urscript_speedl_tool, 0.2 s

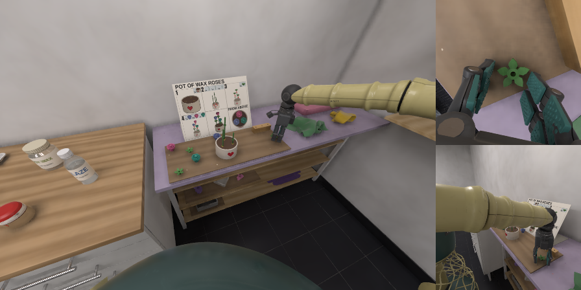R 327 496 630, -1 100 -1, 40 1 91, 50. Camera 527, 0 67 74, 100 0 0

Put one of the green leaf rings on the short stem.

speedl(in_tool([0.002, 0.000, 0.003, 0.00, 0.00, 0.00]), a=5)
rq_move(184)
